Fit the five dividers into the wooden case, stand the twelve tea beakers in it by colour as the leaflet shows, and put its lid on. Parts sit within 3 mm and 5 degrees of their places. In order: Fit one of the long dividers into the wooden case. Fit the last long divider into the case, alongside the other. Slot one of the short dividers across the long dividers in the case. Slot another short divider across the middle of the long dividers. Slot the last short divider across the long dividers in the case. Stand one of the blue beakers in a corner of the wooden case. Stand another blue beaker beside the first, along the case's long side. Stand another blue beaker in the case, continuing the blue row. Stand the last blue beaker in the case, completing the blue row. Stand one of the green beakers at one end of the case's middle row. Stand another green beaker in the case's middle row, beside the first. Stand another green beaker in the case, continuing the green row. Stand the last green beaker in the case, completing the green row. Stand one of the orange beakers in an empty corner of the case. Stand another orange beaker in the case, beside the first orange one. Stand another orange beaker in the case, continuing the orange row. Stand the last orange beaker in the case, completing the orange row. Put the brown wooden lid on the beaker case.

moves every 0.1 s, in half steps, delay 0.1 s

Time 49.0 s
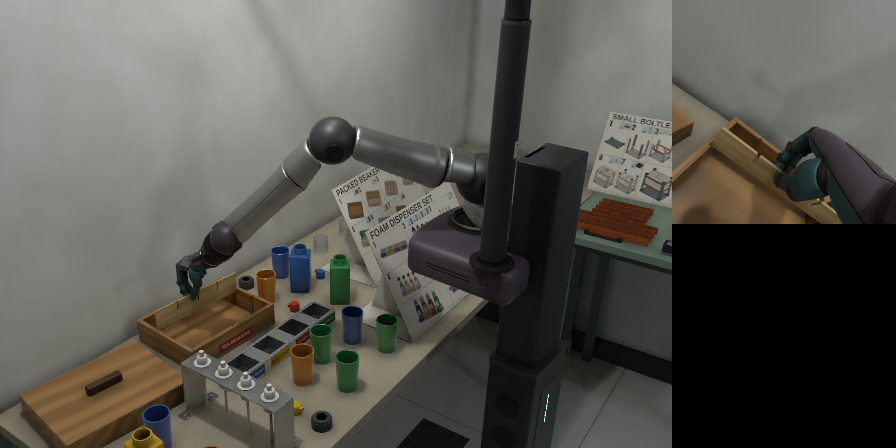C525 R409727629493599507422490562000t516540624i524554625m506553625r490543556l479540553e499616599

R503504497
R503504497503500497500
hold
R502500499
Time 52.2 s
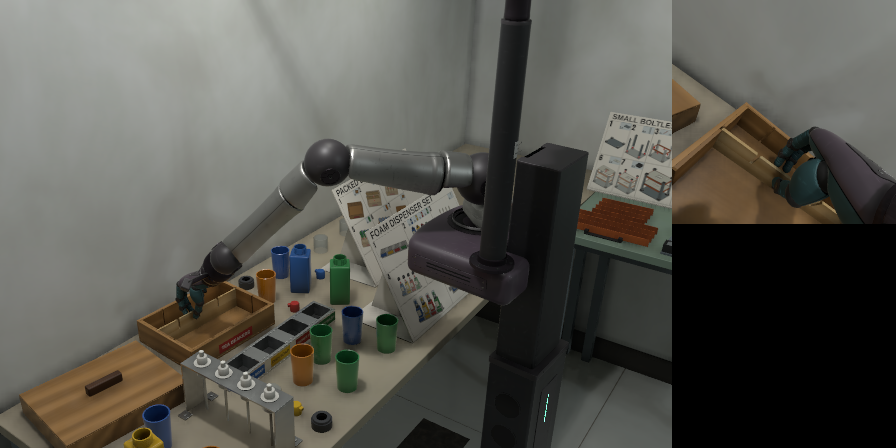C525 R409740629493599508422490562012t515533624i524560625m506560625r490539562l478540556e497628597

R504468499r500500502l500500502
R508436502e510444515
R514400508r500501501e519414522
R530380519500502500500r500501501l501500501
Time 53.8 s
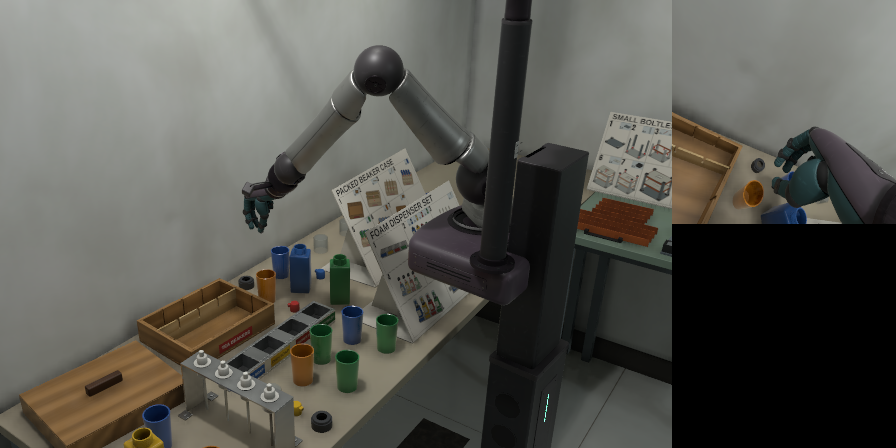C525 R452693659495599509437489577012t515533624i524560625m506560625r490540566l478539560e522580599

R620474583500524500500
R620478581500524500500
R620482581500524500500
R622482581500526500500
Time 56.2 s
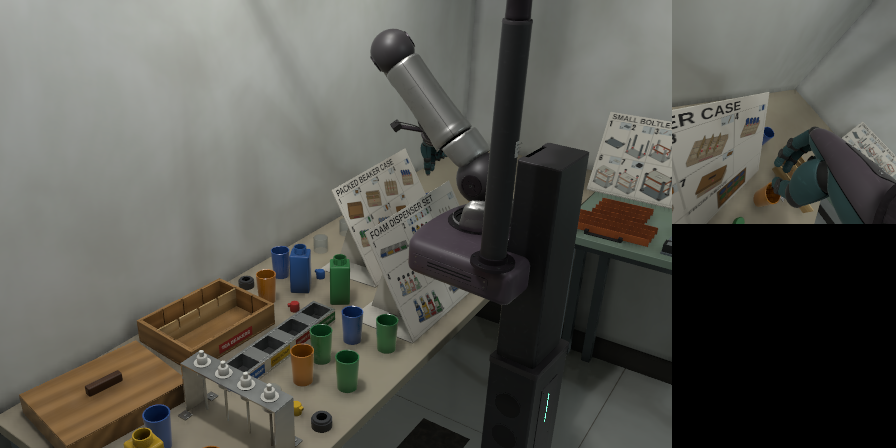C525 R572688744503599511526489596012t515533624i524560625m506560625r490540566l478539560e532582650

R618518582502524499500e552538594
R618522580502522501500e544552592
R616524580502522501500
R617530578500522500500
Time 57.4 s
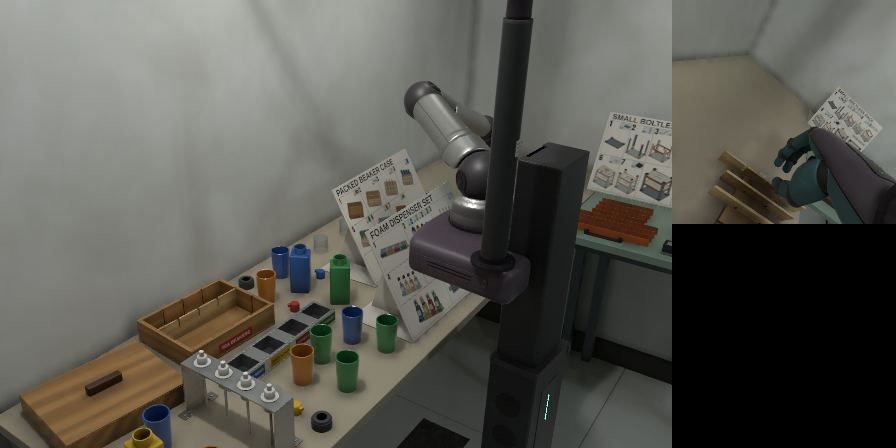C525 R628710783507599509556489582012t515533624i524560625m506560625r490540566l478539560e556622693

R544602529502504501500
R525586516e538572511
R512564508502502499500e524552509
R506538502
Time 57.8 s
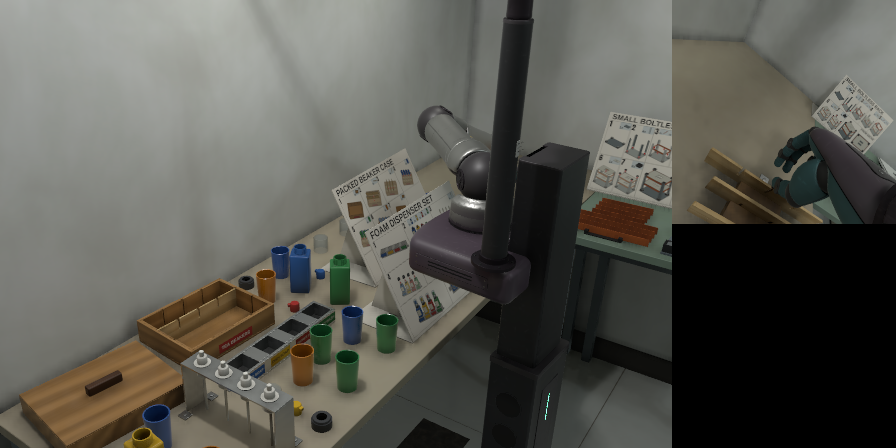C525 R636726788507599509558489581012t515533624i524560625m506560625r490540566l478539560e566640698

R502518501
hold
hold
hold
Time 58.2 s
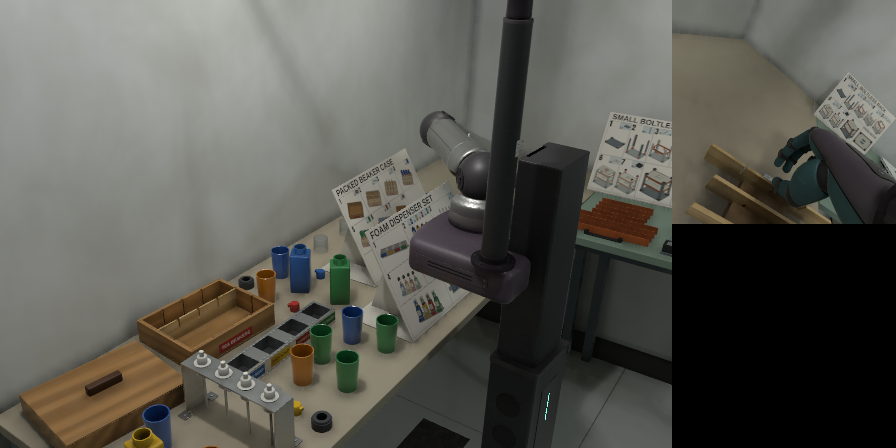C525 R636730789507599509559488580012t515533624i524560625m506560625r490540566l478539560e568644699

hold
hold
R497496495
hold
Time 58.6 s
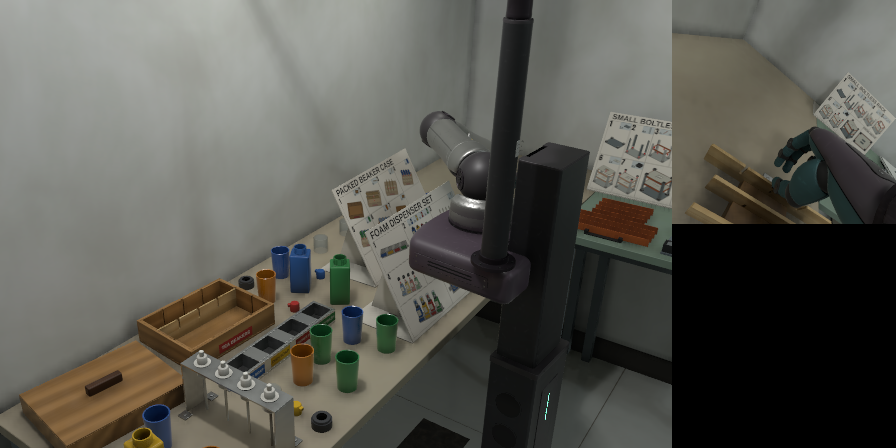C525 R636730789507599509558488580012t515533624i524560625m506560625r490540566l478539560e568644699

hold
hold
hold
R499512496
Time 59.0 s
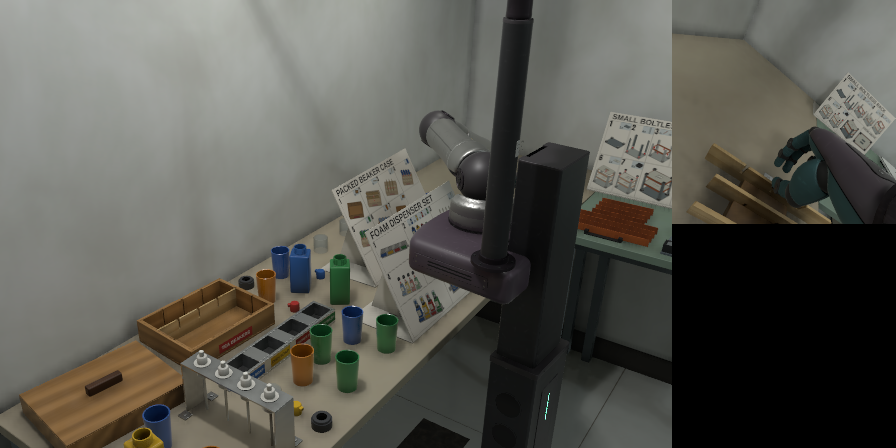C525 R636730789507599509558488580012t515533624i524560625m506560625r490540566l478539560e568643698

R499528496
R499544496
R501546496
R501540496
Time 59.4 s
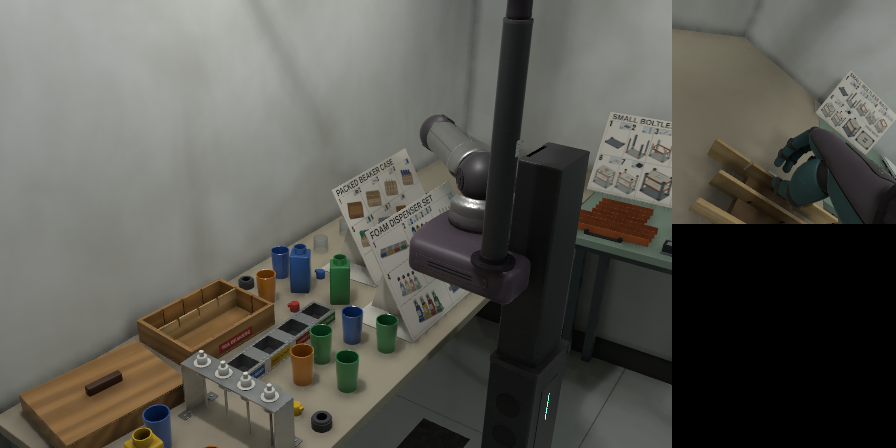C525 R636735789507599509558488580012t515533624i524560625m506560625r490540566l478539560e568646698

R501528496
R499514498502500501500
hold
hold
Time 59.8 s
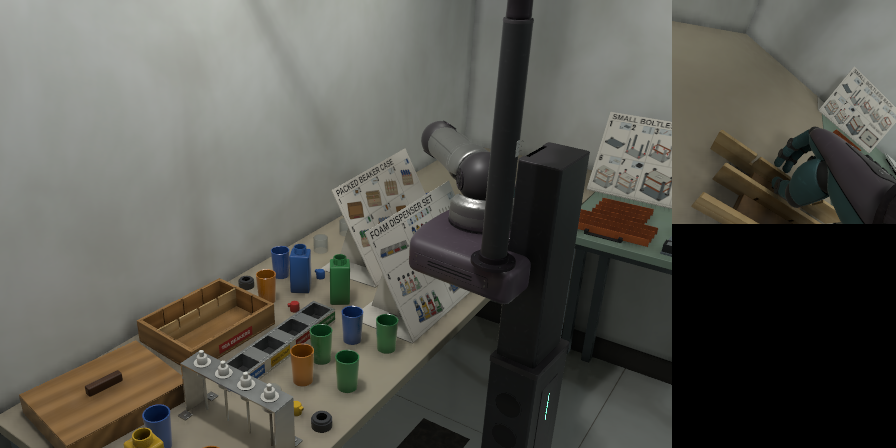C525 R636740789507599510558488580012t515533624i524560625m506560625r490540566l478539560e569650698

hold
Rt500505500i500495500m500495500
hold
Rt500505500i499495500m500495500
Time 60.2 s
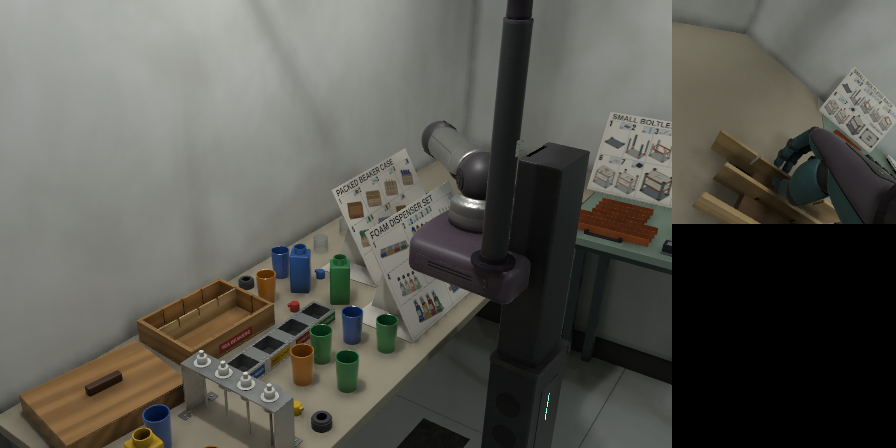C525 R636740788507599510559488580007t515535625i524558625m506558625r490540566l478539560e570650698

Rt500505500i499495500m500495500
Rt500503500i500495500m500495500
Rt500504498i500498499m500498499l500500499
Rt501511496i499497498m500497497r500500498l501501498
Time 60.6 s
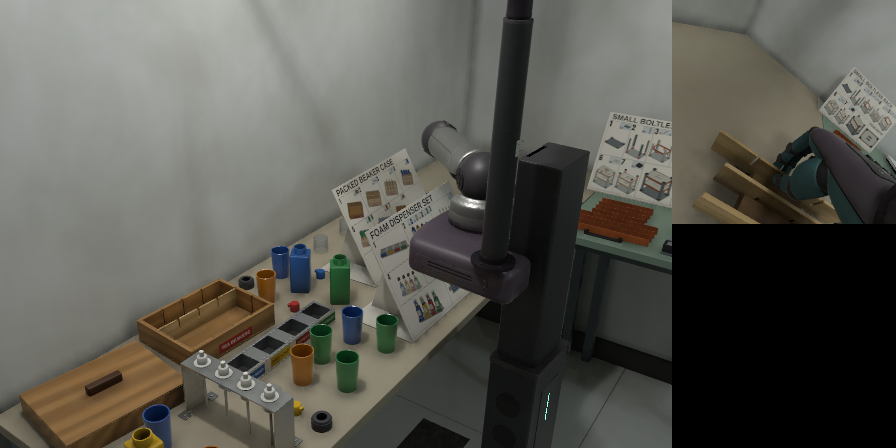C525 R636740788507599510559488580001t515537625i524554626m506553626r490540566l478539560e570650698

Rt502518493i498494497m499494496r500500497l501500497
Ri498493497m499493496r500500497l501500497
Ri498492497m499492496r500500497
Rr500500497l501500497
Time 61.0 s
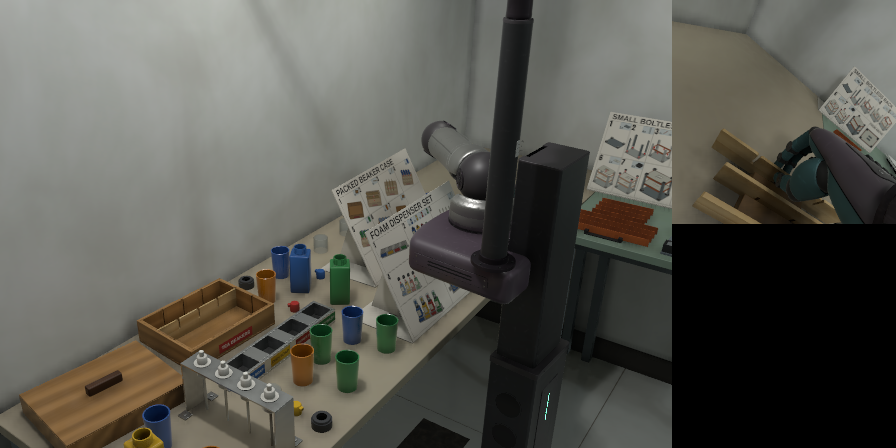C525 R636740788507599510559488580000t515540624i524554625m506554625r490540563l479539557e570650698

Rr500500497
R501494498r500500497l500500498
R501478498r500501497l500500498
R501456498
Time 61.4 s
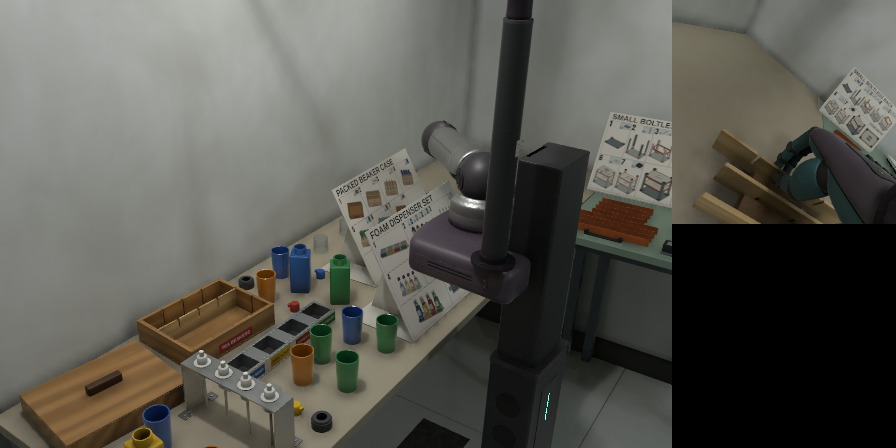C525 R636740788507599510559488580000t515540624i523554625m506554625r490540559l479539554e570650698

R499418496
R497386495r499501499l500501499
R491364487503500497500e465398490
R481360480508498494500e458386481
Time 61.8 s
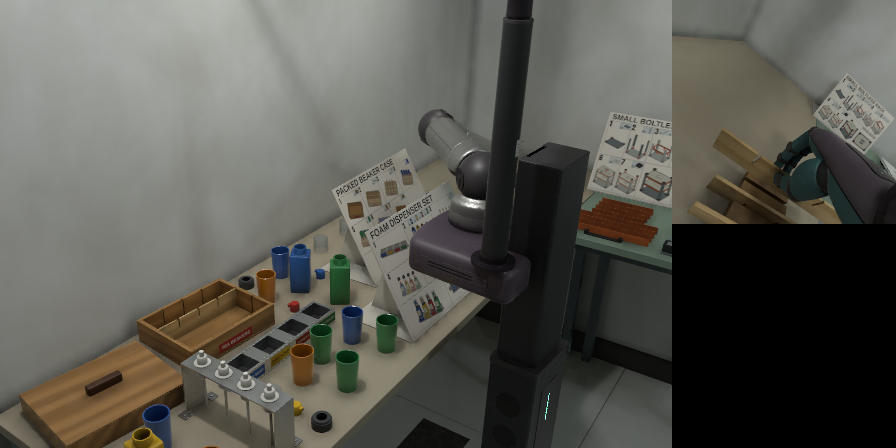C525 R636726788507599510558487580000t515540624i523554625m506554625r490541557l479540552e567642698

R467362470510496493500t501516494r500501499l500501499e452378471
R455370460510494493500e450372458
R440380449508492494500e451370446
R431392438506492495500e454368435
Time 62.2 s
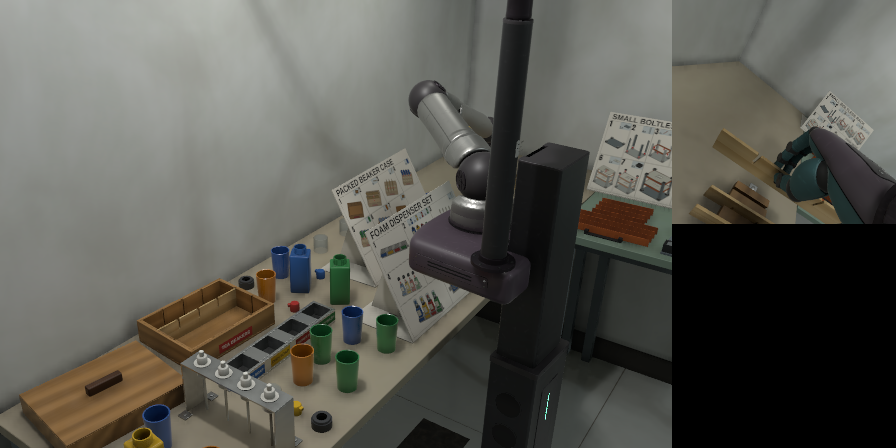C525 R630704784511598516556480580000t515540624i523554625m506554625r490542556l478541551e559622694

R420404431506490495500e462370424
R414412425505488497500e464378417
R406424421505486497500e451398411
R404432416502484499500e433424410
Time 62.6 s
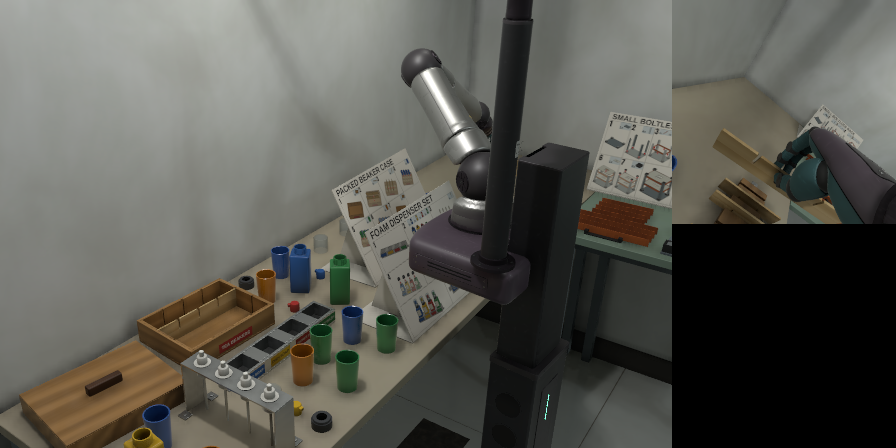C525 R617687774512597521551476583000t515540624i523554625m506554625r490542556l478541551e553599682

R400442413501482498500
R399448412501480498500
R397456412500480500500
R397460412500480500500e442460393
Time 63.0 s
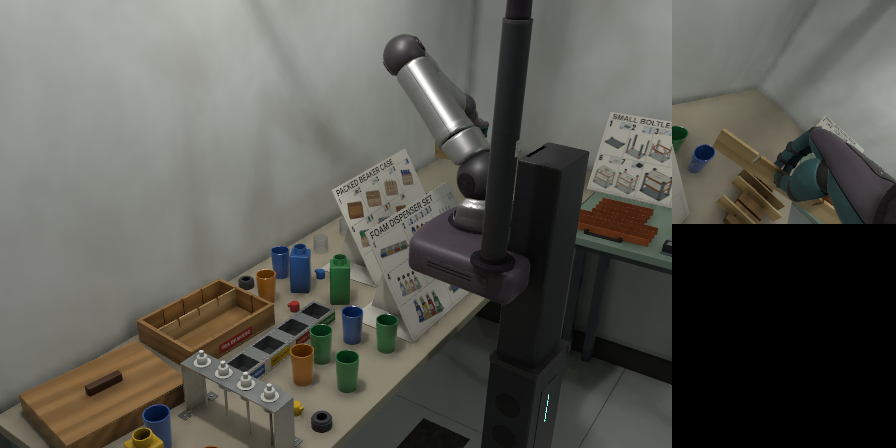C525 R599677760511597523541474587000t515540624i523554625m506554625r490542556l478541551e541588666

R395464411499478502500
R395468411499476502500
R392472412498476501500e482454384
R392476412498476501500
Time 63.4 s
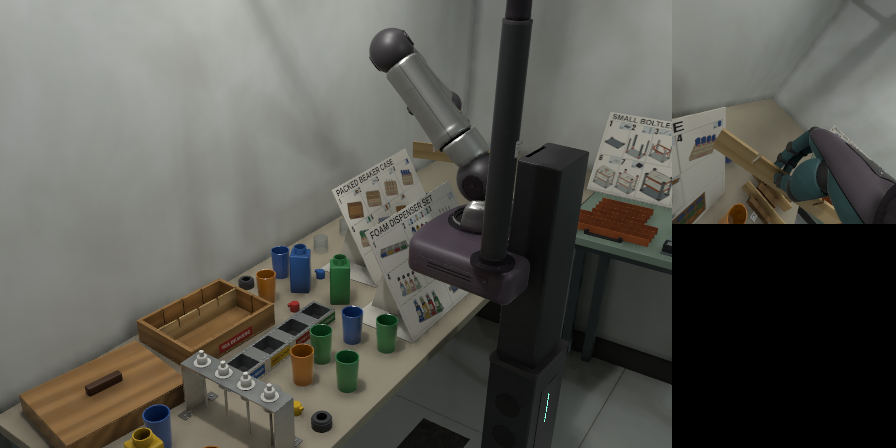C525 R581671745507597525530474592000t515540624i523554625m506554625r490542556l478541551e532581648

R392480412498476501500
R393482410498474501500
R393486410496472501500e532456391
R392488412496472501500e545456396
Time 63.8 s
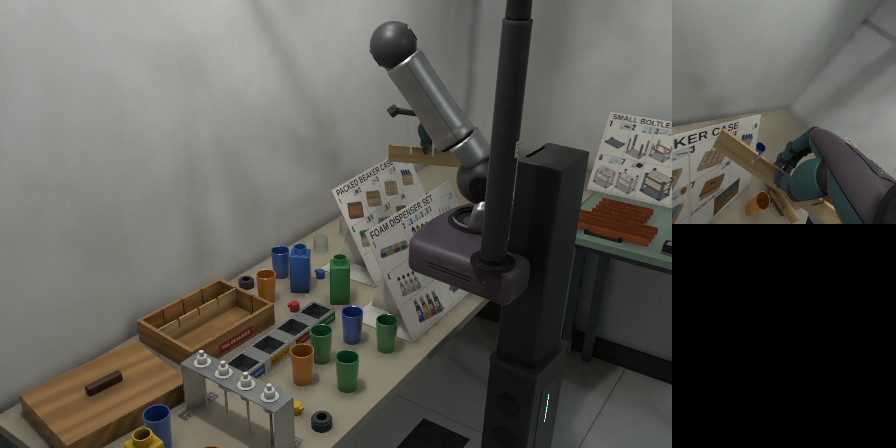C525 R563668730504597524517475596000t515540624i523554625m506554625r490542556l478541551e531574628

R392490412496472501500e557458406
R392490412496472501500e566460415
R394492413494472500500e573464428
R395496411494472500500e578468441
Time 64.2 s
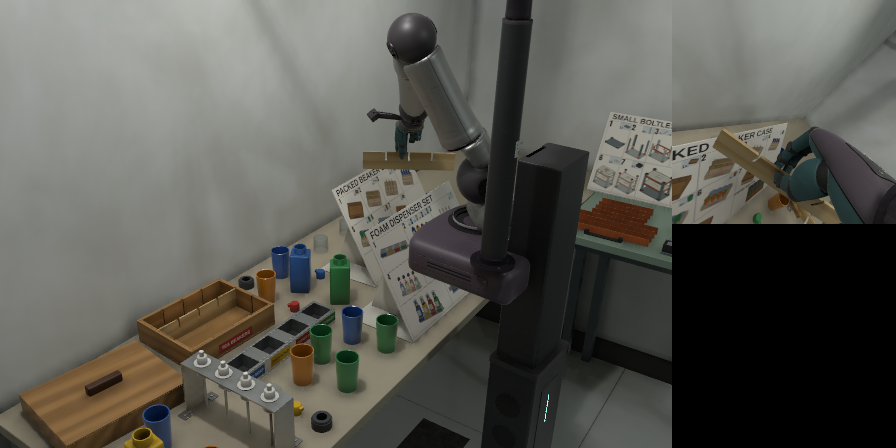C525 R544666715500597522501478597000t515540624i523554625m506554625r490542556l478541551e539567611

R394496413496472501500e578472454
R392498412496472501500e576474468
R392500412496472501500e566480480
R392500412494472500500e555484491
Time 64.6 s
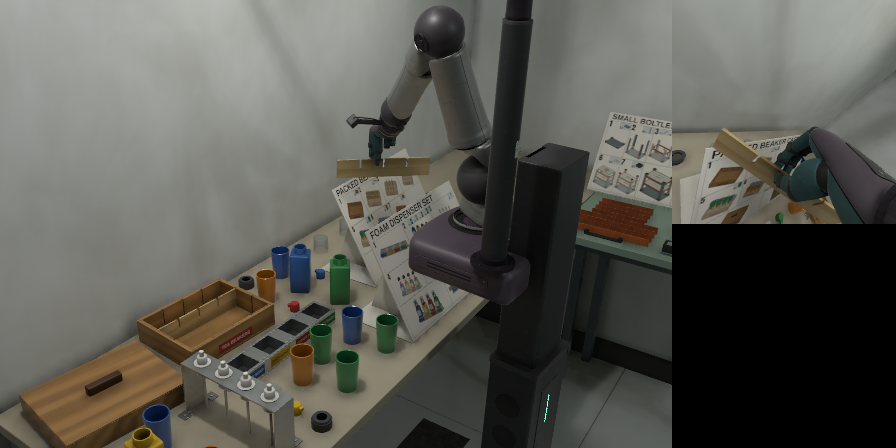C525 R525665700497598520485480597000t515540624i523554625m506554625r490542556l478541551e551562601

R392502412494472500500e541488495
R392502412494472500500e525492499
R392506412496472499500e511498499
R392506412496472499500e499502498
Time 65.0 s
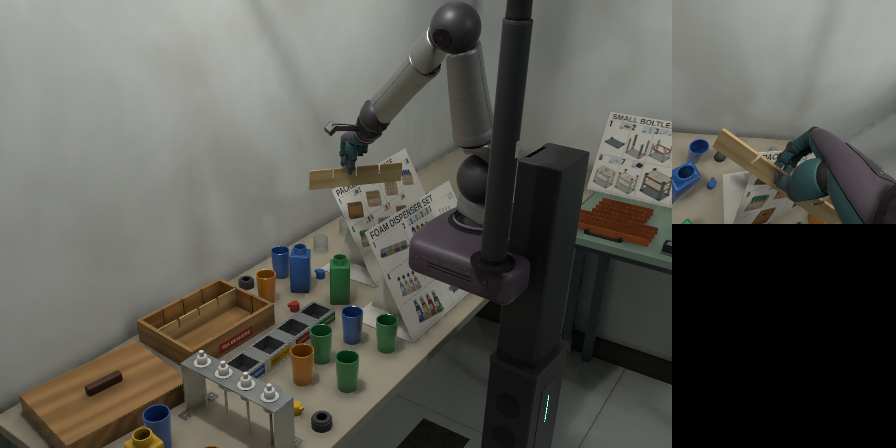C525 R506666685494599516470483594000t515540624i523554625m506554625r490542556l478541551e558560599

R392508412496472499500e485506494
R392512412496472499500e475508493
R394514413496474501500e465512490
R394518415496474501500
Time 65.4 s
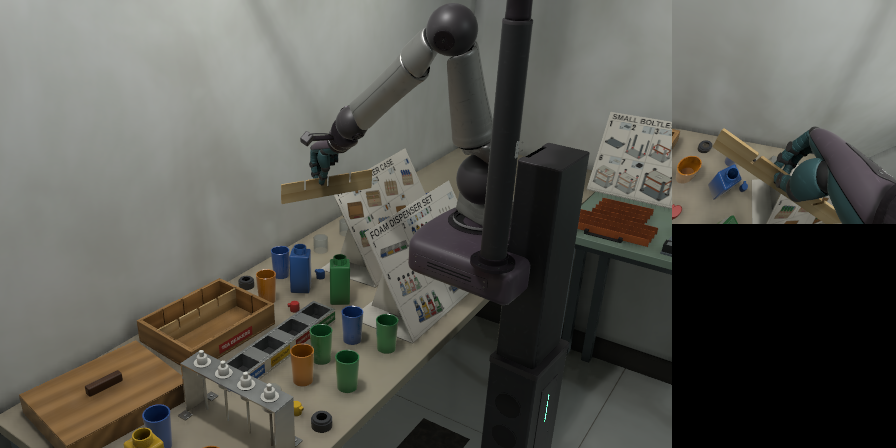C525 R488668670493599513455485588000t515540624i523554625m506554625r490542556l478541551e557561598

R394520415496476501500
R394524415496476499500
R394526413496478499500
R396530415496478499500
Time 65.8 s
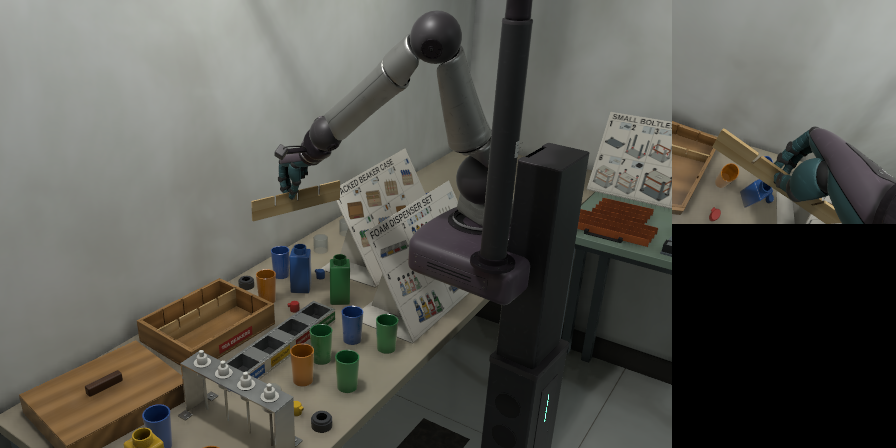C525 R469671656492599510443487581000t515540624i523554625m506554625r490542556l478541551e549564596

R397536416498478499500
R399542416498480499500
R399548416498482499500
R403556420498484501500
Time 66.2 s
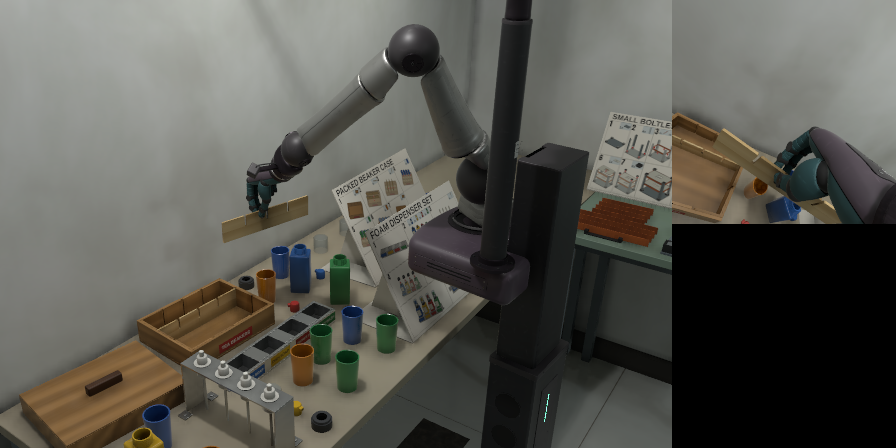C525 R451678641492599508433489573000t515540624i523554625m506554625r490542556l478541551e538569593

R405564424498484501500
R411574426498486501500
R418584432500488500500
R426596439500490500500
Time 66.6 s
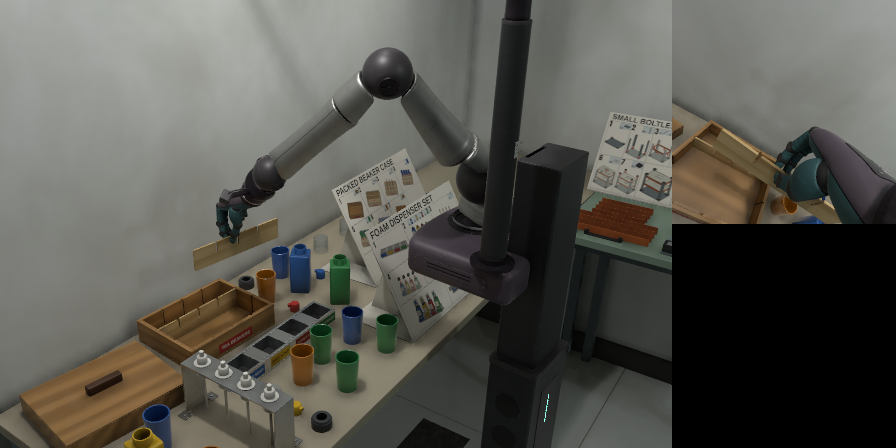C525 R435689628492599506427490567000t515540624i523554625m506554625r490542556l478541551e526580590

R438610447500490500500i498491496m500493497r500501499l500501500
R452616459e437602467
R469614472499496502500e447600468
R480600482499498502500
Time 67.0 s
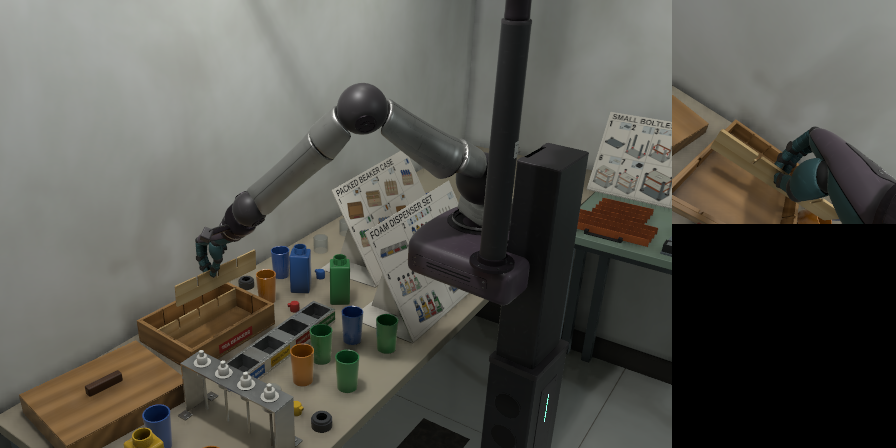C525 R424708619492600505424490564000t515540624i523553625m507554625r490543556l478542551e514595584

R492576491
R497550495
R502528499
hold
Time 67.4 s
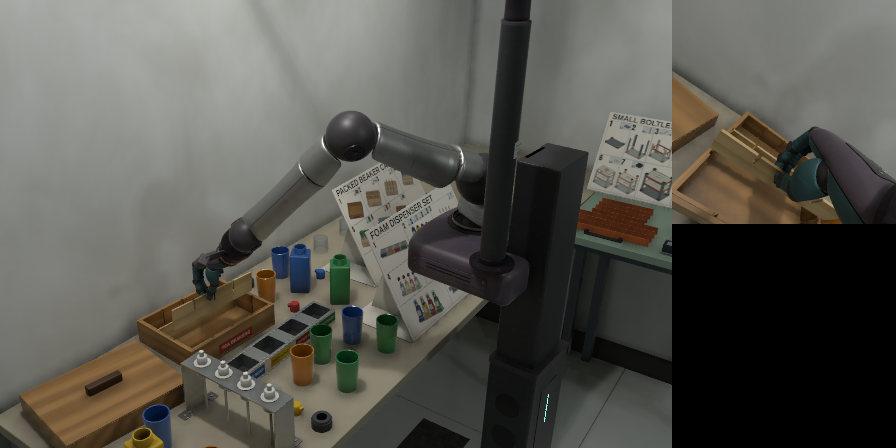C525 R422721618492600505423490563000t515540624i523553625m507554625r490543556l478542551e508608580

hold
R502498501
hold
hold
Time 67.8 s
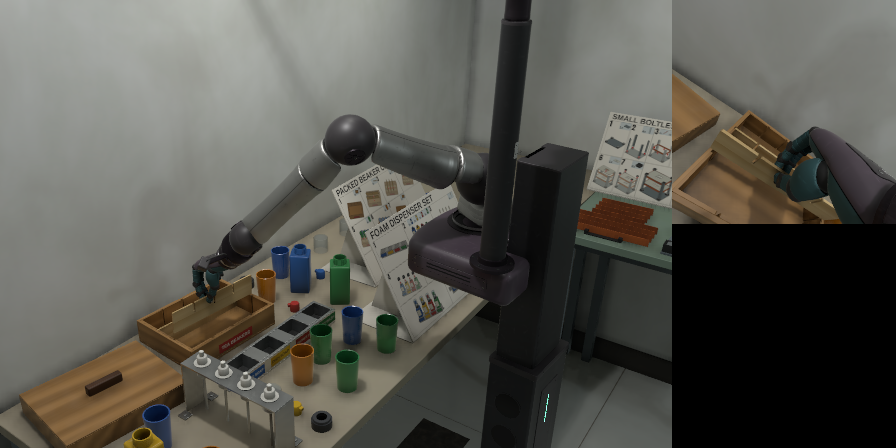C525 R422722617491600505423490563000t515540624i523553625m507554625r490543556l478542551e508609579

hold
hold
R505498504
hold
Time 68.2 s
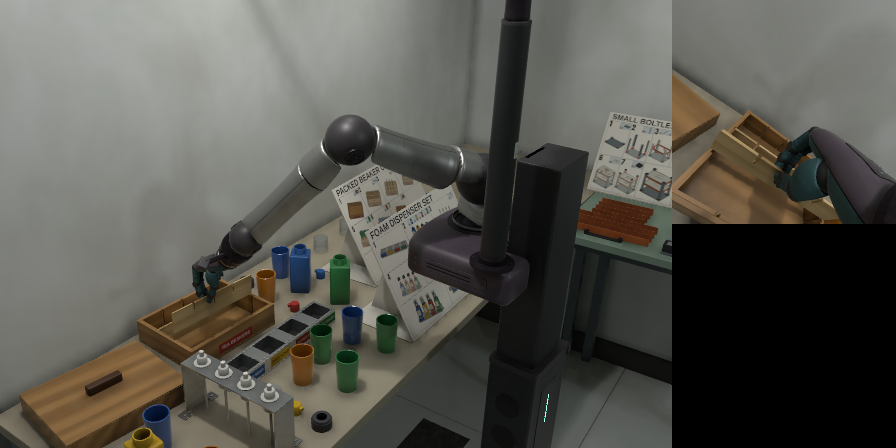C525 R422722618491600505423490563000t515540624i523553625m507554625r490543556l478542551e508610579

hold
hold
Rt502516494i499492497m499492496
hold
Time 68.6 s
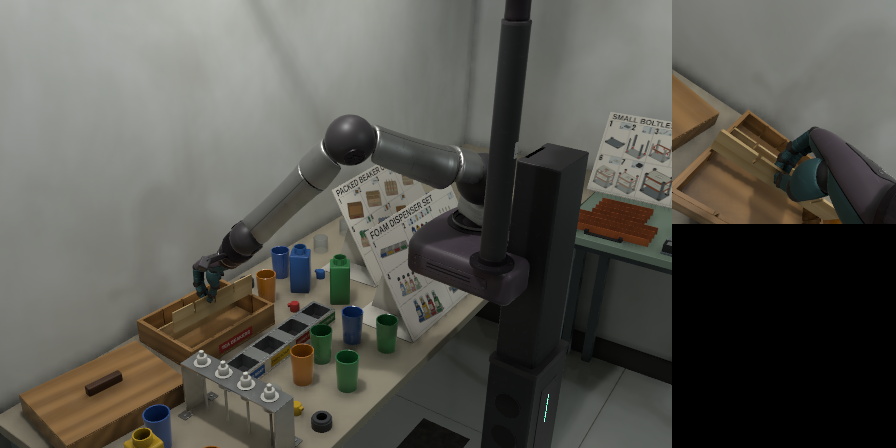C525 R422722618492600505423490563000t515540624i523553625m507554625r490543556l478542551e508610579

hold
Rl501499501
hold
hold
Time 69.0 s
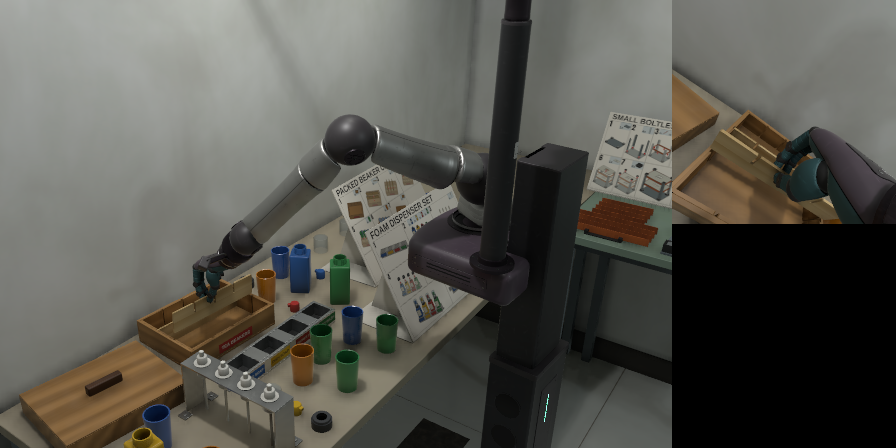C525 R422722618491600505423490563000t515540624i524553625m506554625r490543556l478541551e508609579

Rl501499501
hold
Rl501499501
hold
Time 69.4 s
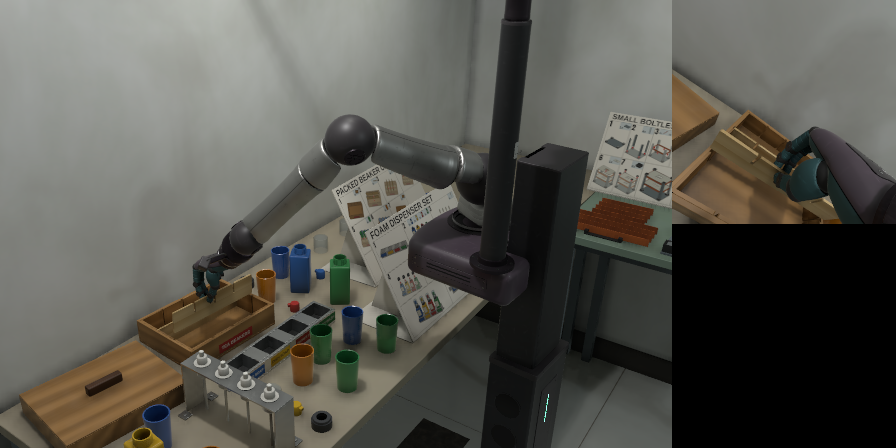C525 R422722618491600505423490563000t515540624i524553625m506554625r490543556l479540552e508609579

hold
hold
R504502501500502500500
R504506501500504500500
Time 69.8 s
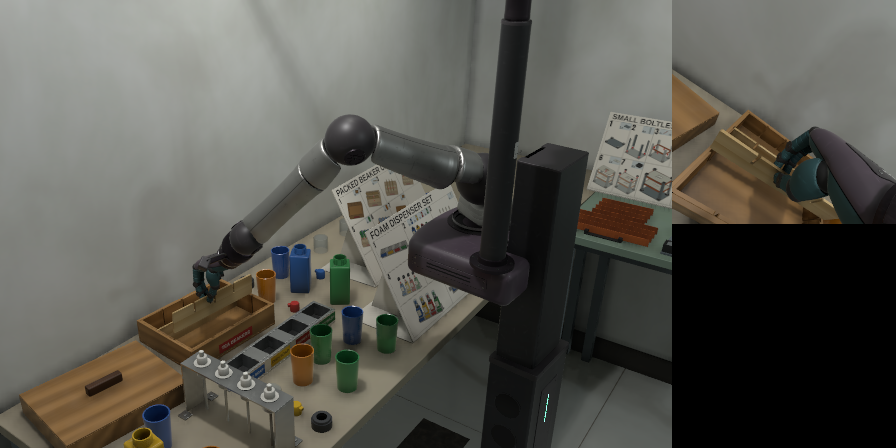C525 R422722618492600505423490563000t515540624i524553625m506554625r490543556l479540552e508610579

R502510501
R502510501
R502508501
R502506501
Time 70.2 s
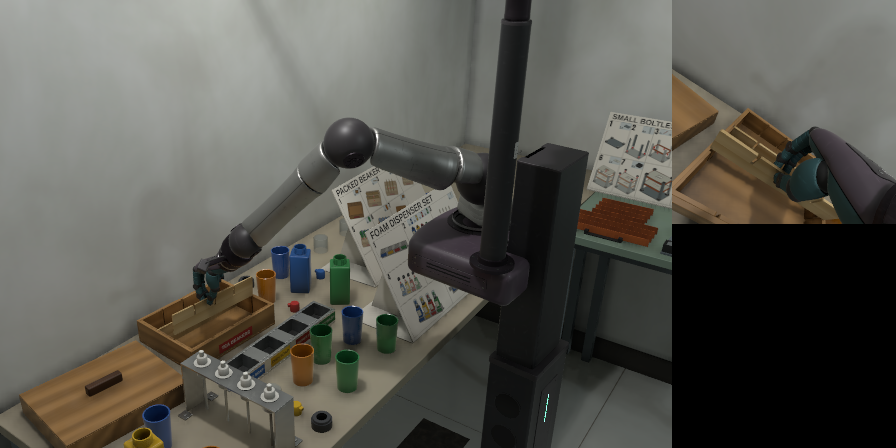C525 R422724618492600505424490565000t515540624i524553625m506554625r490543556l479540552e507611579

R502506501502498501500
R502506501
R502506501
R501504502
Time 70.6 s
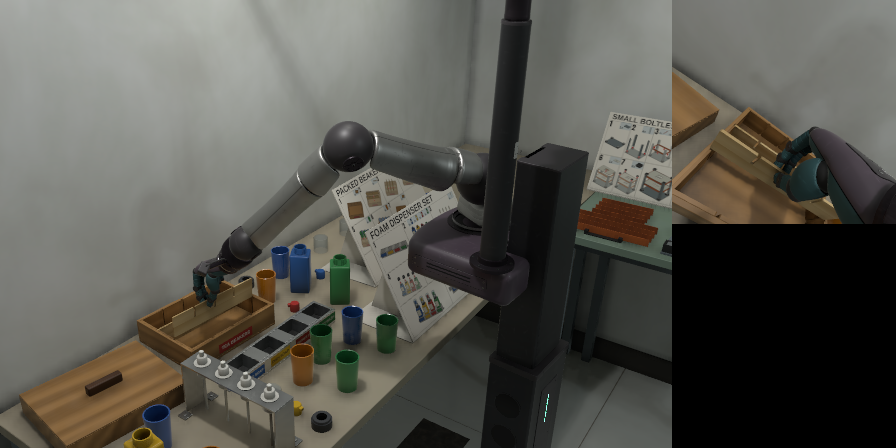C525 R422725618492599506424490564000t515540624i524553625m506554625r490543556l479540552e507613578

R503504503
R503504503500502500500
R505506504
hold
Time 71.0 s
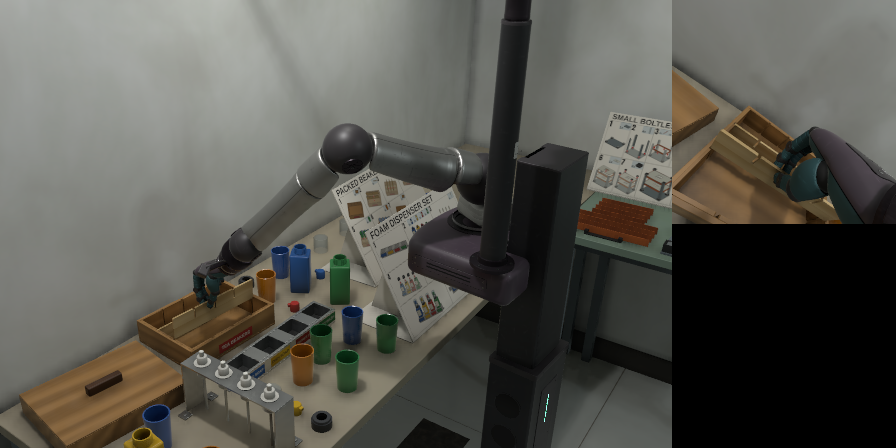C525 R422726619492599506424490564000t515540624i524553625m506554625r490543556l479540552e506614578

R503504503500502500500
R501502502
R501504502
R501502502501502498500
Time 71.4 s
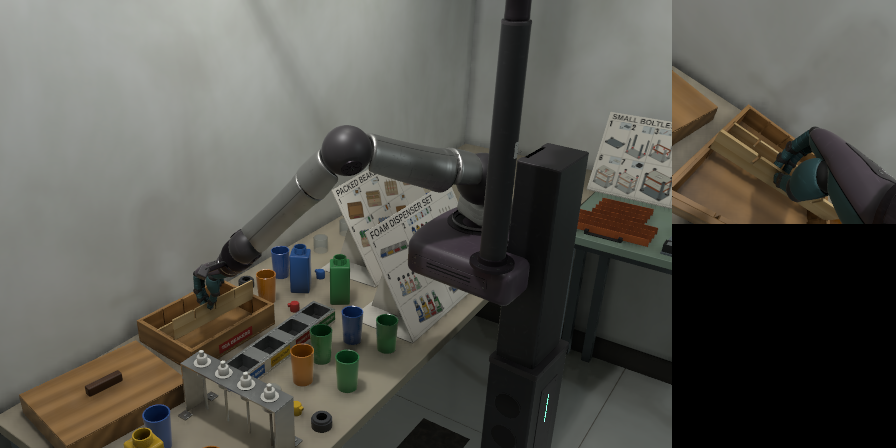C525 R422727619492599506425490565000t515540624i524553625m506554625r490543556l479540552e506614578

R504504499502500499500
R505504497
R503504497504498499500
R501504496503500497500
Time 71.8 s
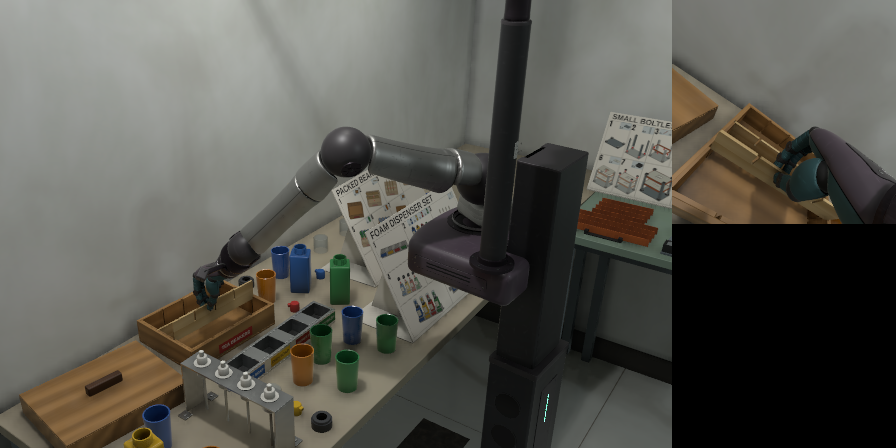C525 R422728619493599507425490565000t516540624i524553625m506554625r490543556l479540552e506615578

hold
hold
hold
hold
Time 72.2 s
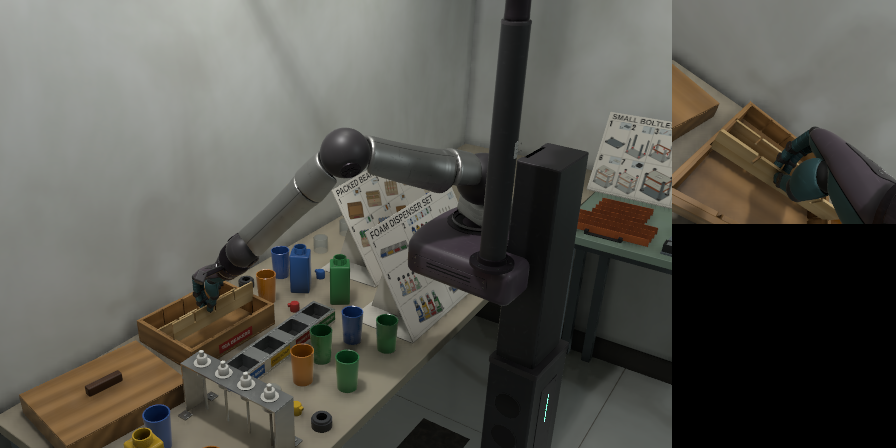C525 R421729619494599508425490565000t515540624i524553625m506554625r490543556l479540552e505616579

hold
R502506501
R502514501
R504524501502500501500
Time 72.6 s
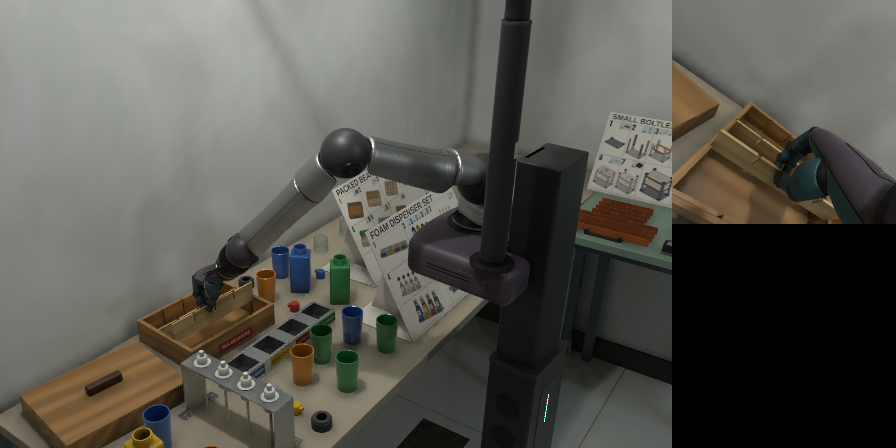C525 R421729618494599508425490565000t515540624i524553625m506554625r490543556l479540552e505616579

R504530499
R505534497
R502534499500500500500
R502530499
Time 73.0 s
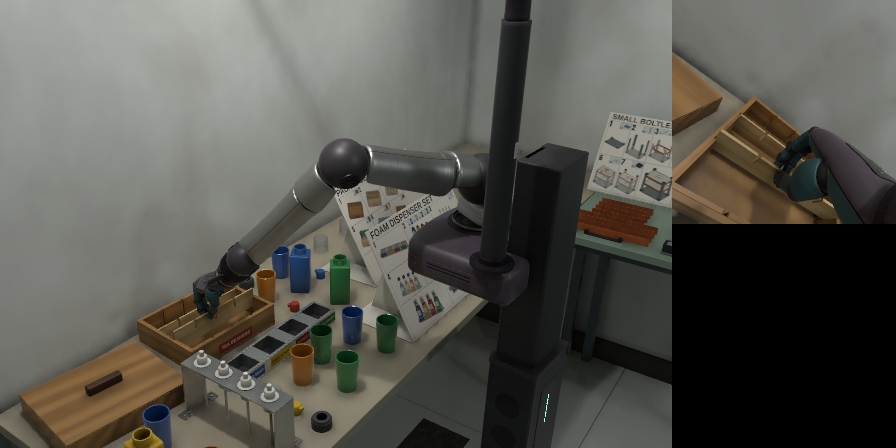C525 R421735618494599509425490565000t515540624i524553625m506554625r490543556l479540552e504621577

R504526501
R504520499
R504514499
hold
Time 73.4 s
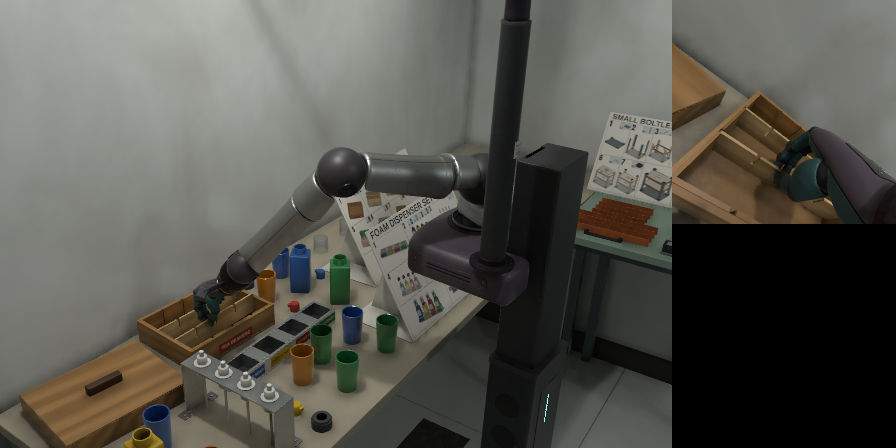C525 R421739618494599509425490565000t515540624i524554625m506554625r490543556l479540552e503625576

hold
hold
hold
Rt501508497i499496498m500496498l500499501
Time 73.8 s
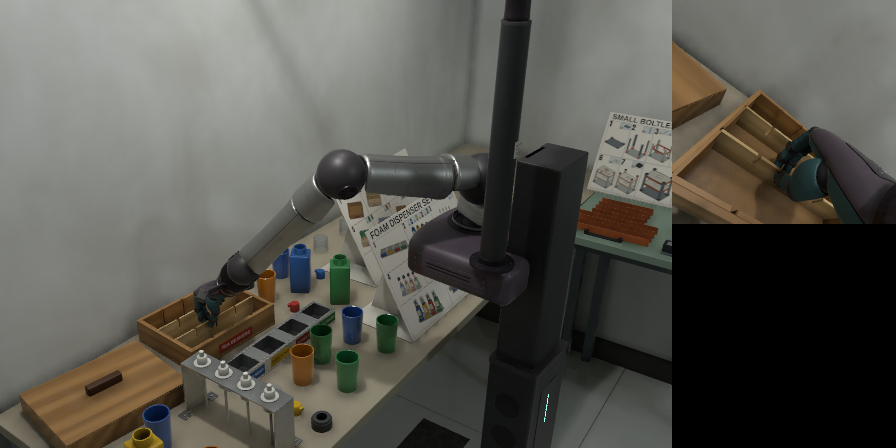C525 R421740618494599509425490565000t515540624i524554625m506554625r490543556l479540552e503626576

Rt500499500i500499500m500499500l500500501
Rt500498500i500502500m500502500l500501500
Rt500496500i500504500m500504500l500501500
Rt500496500i500504500m500504500
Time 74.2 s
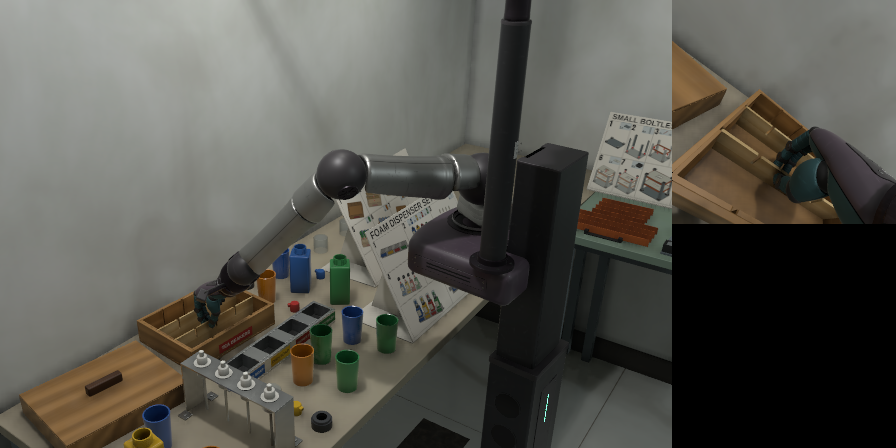C525 R421740618494599509425490565003t515538624i525556625m507556626r490543556l478540553e503626576

R502498501i500503500m500503500
Rm500502500r500499502l501500502
Rt500499500i499501500r500498506l500500503
Ri499501500r500499504l500500503
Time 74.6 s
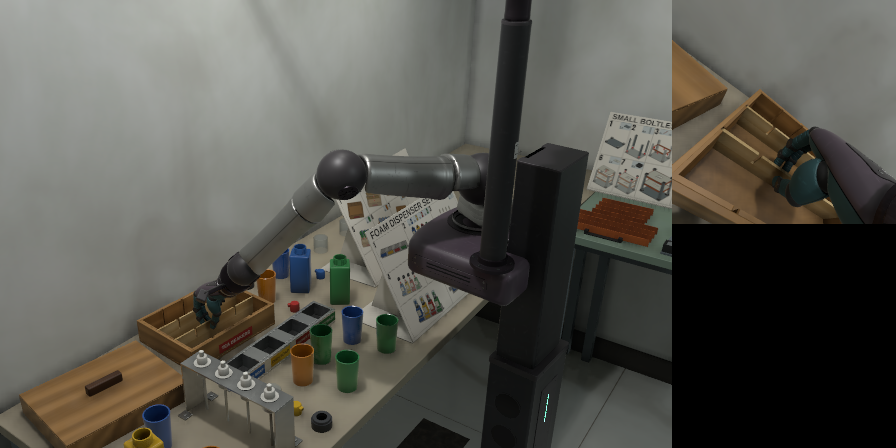C525 R421740618494599509425490565010t515534624i525559625m507560626r490542557l478540554e503626576

Rr500497504l500500503
R504488501r500499505
R504470501
R506438502r500501503l501500501
